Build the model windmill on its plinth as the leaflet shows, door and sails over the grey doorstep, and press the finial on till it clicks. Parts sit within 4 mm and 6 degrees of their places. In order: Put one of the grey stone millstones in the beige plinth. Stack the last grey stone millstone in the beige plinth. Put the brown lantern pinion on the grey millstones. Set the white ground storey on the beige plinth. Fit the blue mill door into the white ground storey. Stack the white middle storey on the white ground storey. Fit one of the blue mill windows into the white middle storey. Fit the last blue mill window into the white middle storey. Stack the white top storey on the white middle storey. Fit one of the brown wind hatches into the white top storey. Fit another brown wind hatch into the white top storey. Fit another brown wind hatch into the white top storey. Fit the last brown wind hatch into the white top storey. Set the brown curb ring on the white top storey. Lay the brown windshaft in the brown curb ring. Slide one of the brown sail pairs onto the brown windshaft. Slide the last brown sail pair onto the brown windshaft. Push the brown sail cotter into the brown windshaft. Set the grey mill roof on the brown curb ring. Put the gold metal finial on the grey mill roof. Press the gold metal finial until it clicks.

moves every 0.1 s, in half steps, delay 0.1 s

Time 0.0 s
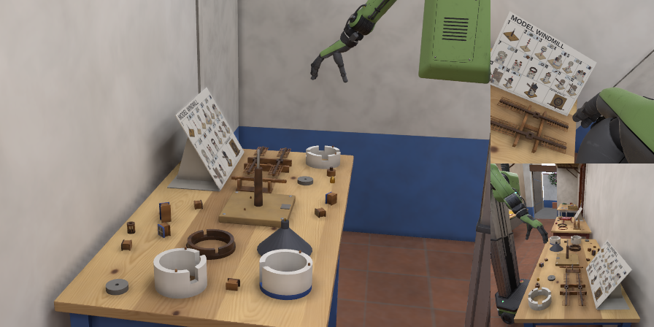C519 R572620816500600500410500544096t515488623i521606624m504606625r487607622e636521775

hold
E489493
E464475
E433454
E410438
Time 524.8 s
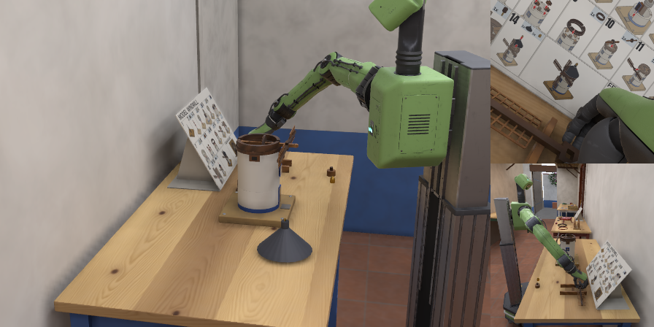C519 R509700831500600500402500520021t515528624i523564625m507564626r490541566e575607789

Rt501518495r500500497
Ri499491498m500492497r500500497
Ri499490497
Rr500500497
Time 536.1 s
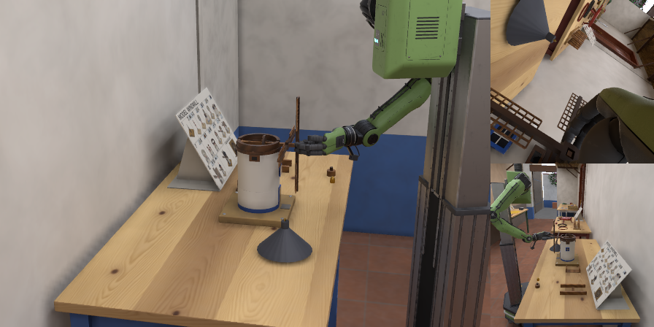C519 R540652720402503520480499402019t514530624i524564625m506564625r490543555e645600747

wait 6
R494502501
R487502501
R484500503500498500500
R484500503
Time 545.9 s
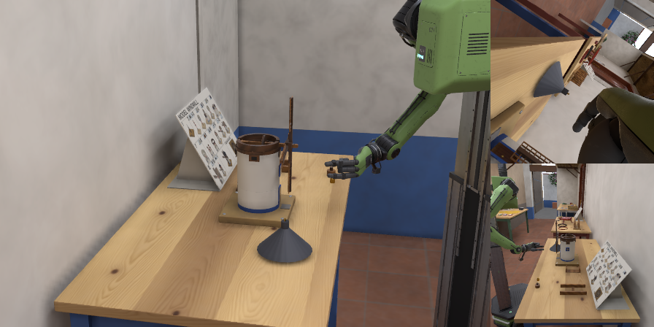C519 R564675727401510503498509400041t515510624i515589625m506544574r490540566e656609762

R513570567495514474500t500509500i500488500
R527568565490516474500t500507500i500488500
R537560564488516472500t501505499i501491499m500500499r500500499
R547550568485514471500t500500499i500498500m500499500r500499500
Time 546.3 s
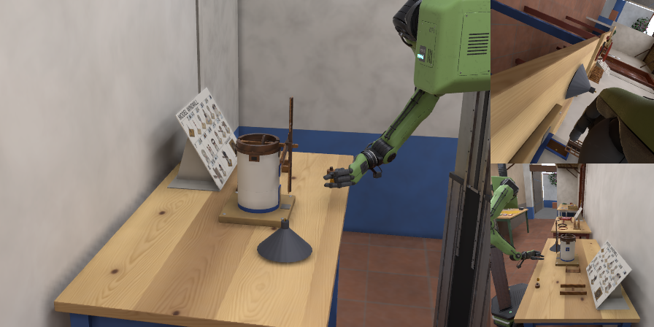C519 R566690743404528510492507401020t515523625i515573626m506544574r490540566e651611763

R549536575483512470500t500504499i500494499m500500499
R547522584483510472500t501515496i501484496m500500498r500500498
R541510592486508473500t500500501i500498499m500501500r500501500
R531496597488506474500t501508498i501492498m500500499r500501499
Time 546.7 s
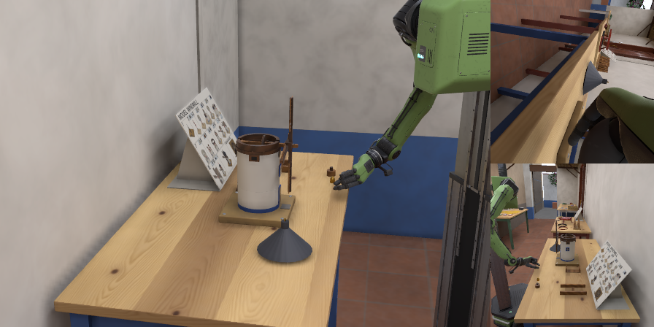C519 R576699759414549513484498401009t515529623i516563624m506543573r490540565e649608767

R518486599491504476500t499492502i499509502m500500502r500500502
R508478600493506477500i499506502
R498474599493508477500
R487474598496512478500
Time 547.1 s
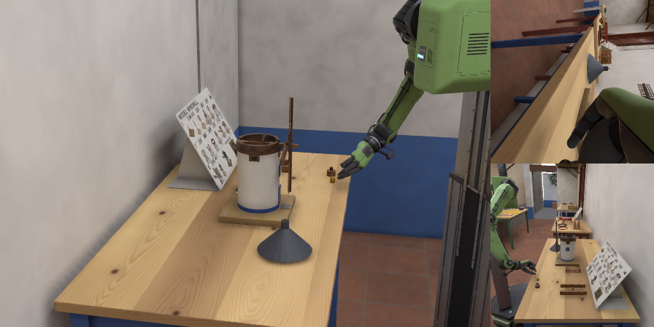C519 R581697781425565512479494402010t515529624i516565625m506543574r490540566e642601776

R482478597496518480500
R482486582497522484500
R486494567497524488500
R490500545498520492500
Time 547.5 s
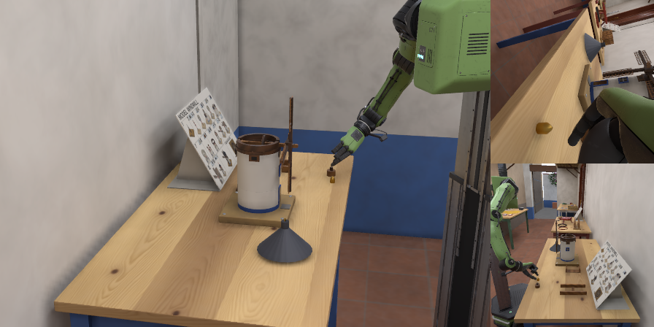C519 R578693801438576517467495406014t515526624i515567625m506544574r490540566e634596781

R495504526499516496500
hold
R501502502
hold
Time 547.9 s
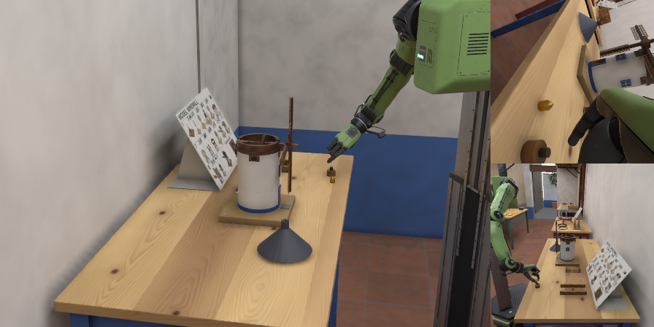C519 R577693808443579523456494410014t515526624i515567625m506544574r490540566e631598781

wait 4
R501498502
hold
hold
R499500498
hold
R501504498502502499500
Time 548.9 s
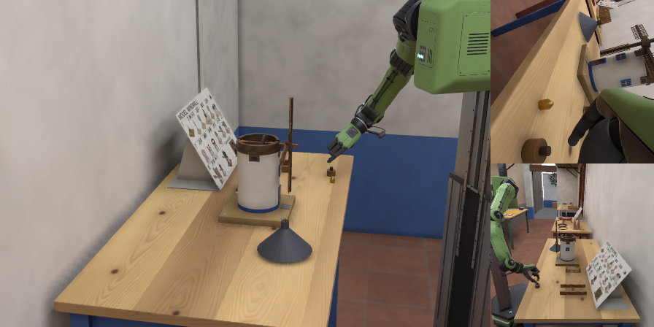C519 R577693808443579523456495410014t515526624i515567625m506544574r490540566e631598781

R503514495504504499500
R502522493504506501500
R500530494507508502500
R501530496507508502500
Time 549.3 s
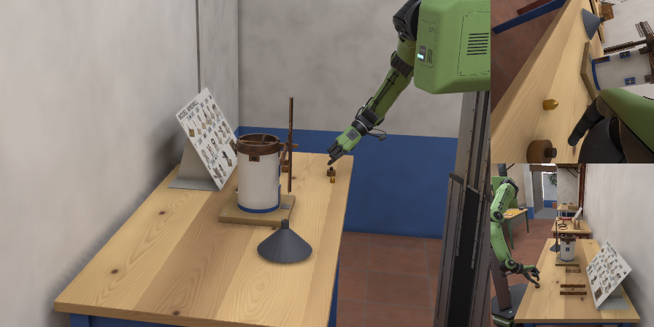C519 R577696807444578526454497411014t515526624i515567625m506544574r490540566e632600779

R501522498506508500500
R499512498
hold
hold
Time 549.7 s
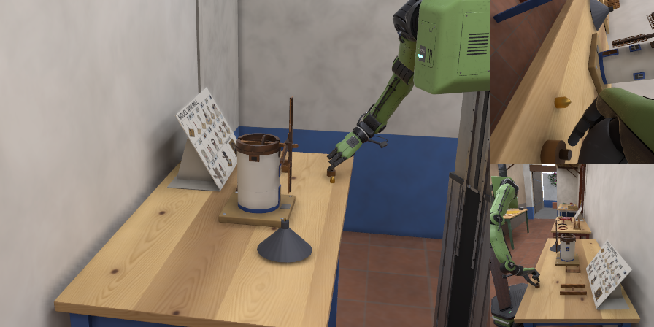C519 R577700807444577532450500414014t515526624i515567625m506544574r490540566e633603777

hold
Rt500505500i500496500
R500500500
Rt500505500i500495500
Rt500504500i500495500
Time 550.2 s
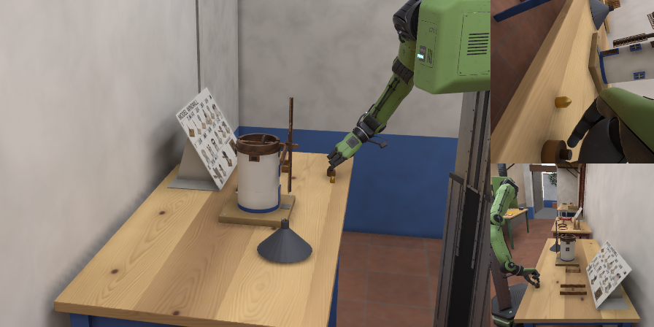C519 R577700807445577532449500414009t515530624i515564625m506544574r490540566e633603777

Rt500503500i500495500
Rt500503500i500495500
Rt500504500i501495500
Rt500504500i501494500
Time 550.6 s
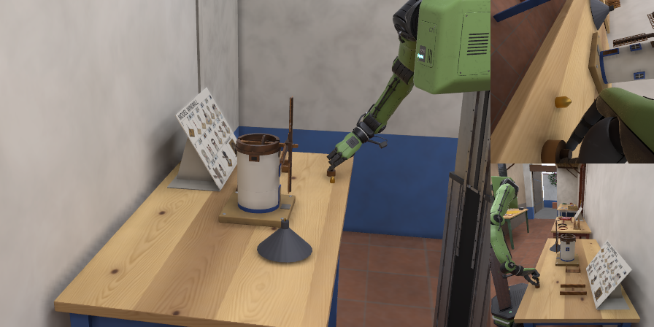C519 R577700807445577532449500414003t515533624i516559626m506544574r490540566e633603777

Rt500502499i500496499
Rt501506498i501493497m500500497r500500497
hold
Rt501509498i501492498m500500497r500500497
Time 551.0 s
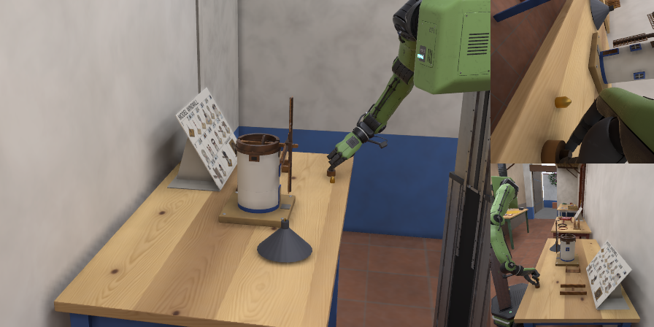C519 R577700807445577532449500414001t515534624i516557626m506544573r490540565e633604777

Ri501492498m500500497r500500497
Rm500500497r500500497
Rm500500497r500500497
R500496500
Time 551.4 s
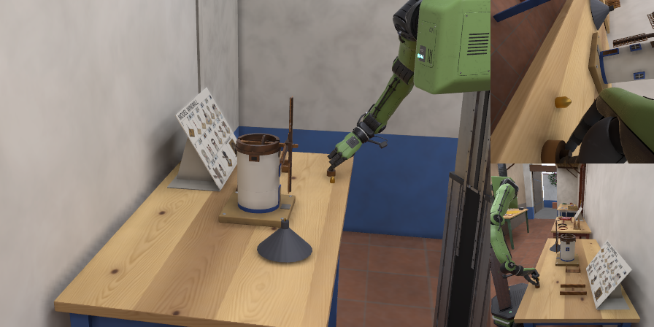C519 R577700807445577532449500414001t515534624i516557626m506544569r490540561e633603777

R500482500m500500497r500501498e500482500
R499466498e499466498
R501460498e501460498
R501468498m500501498r500501498e502468499
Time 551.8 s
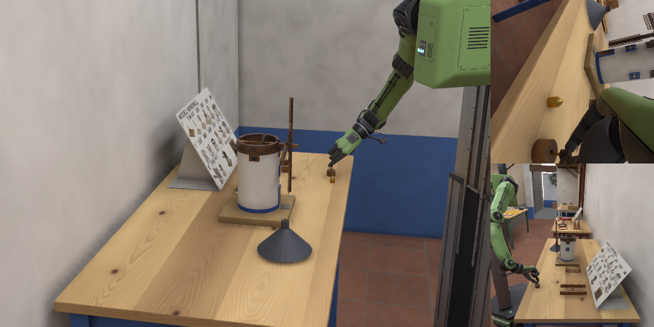C519 R577696807445577532449500414001t515535624i516557626m506544566r490541559e633600777

R499482498e500482500
R500496500
hold
hold
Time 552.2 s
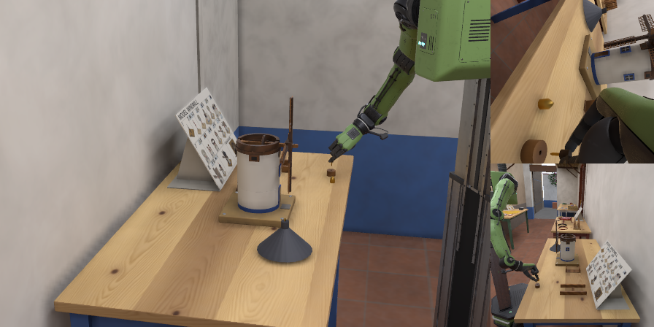C519 R577693807445577532449500414001t515535624i516557626m506545565r490542557e633595777

hold
R483482505499496498500
R463466509501494496500
R443456506496496487500
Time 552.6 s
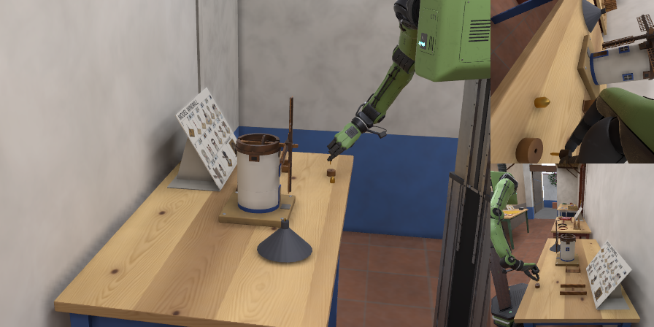C519 R575690808445577531451500413001t515535624i516557626m506545565r490542557e632594778

R432454495492502479500
R437466483489512476500
R452482472489522476500
R467494466491528478500
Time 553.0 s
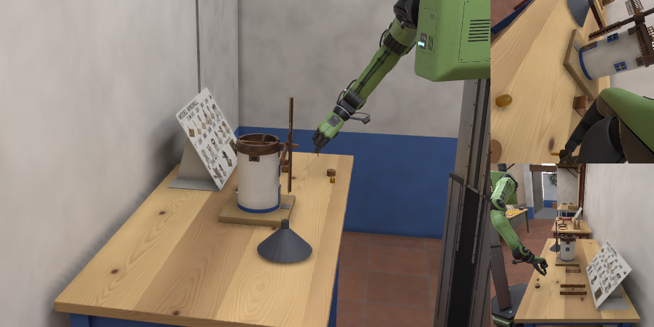C519 R563683805459586529447503415001t515535624i516557626m506545565r490542557e626582785

R474500462492530479500
R479500458493532483500
R482500451496532485500
R482496439498534486500
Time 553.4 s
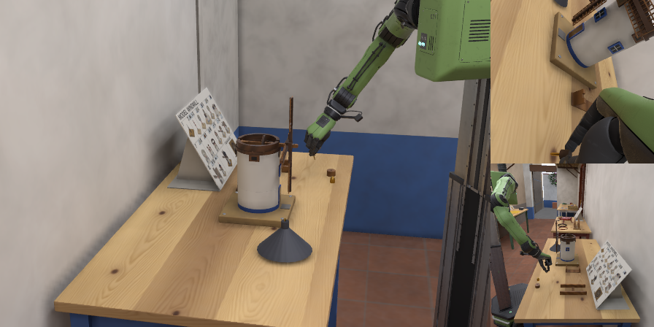C519 R558683797479593532430508429001t515535624i516557626m506545565r490542557e622576788

R484488423499534488500
R484478411502526491500
R488468401504516493500
R487460400505502496500
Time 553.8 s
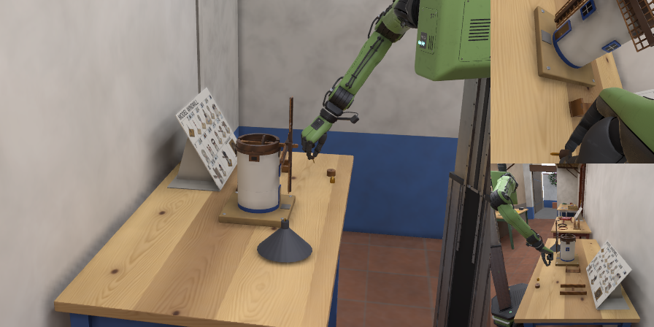C519 R556680780494594535417514446001t515535624i516557626m506545565r490542557e619572790

R490454401508490498500
R493452404508478500500
R494450408509470502500
R495450418509466504500
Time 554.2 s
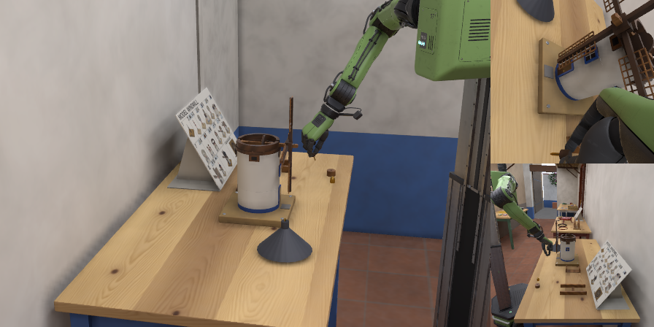C519 R554670759490591539423518439001t515535624i516557626m506545565r490542557e614568791

R497454426507464504500
R497458434506464505500
R497460438504462507500
R496460443504464507500
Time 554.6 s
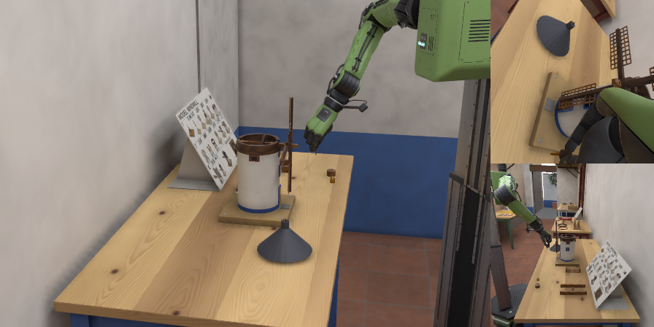C519 R553660743477589540441520422001t515535624i516557626m506545565r490542557e609565791

R496462445505464509500
R495464447503464512500
R494464450501464512500
R492462450501466512500
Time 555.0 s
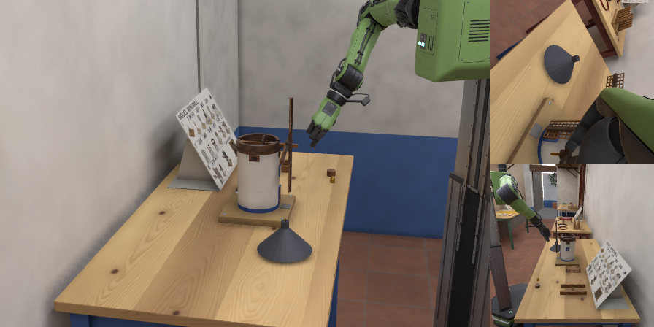C519 R552652731460585534462519409001t515535624i516557626m506545565r490542557e606563791

R486464452500468515500
R473464452495472520500
R462462457490478524500
R458474477487496518500
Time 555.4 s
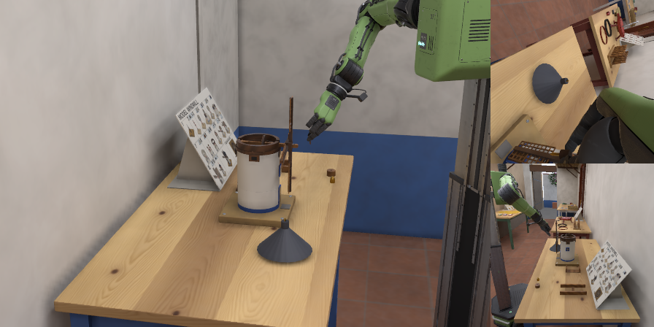C519 R547643720443579522481514403001t515535624i516557626m506545565r490542557e604563791

R457490496482510511500
R468498503483514505500
R481502506488512501500
hold
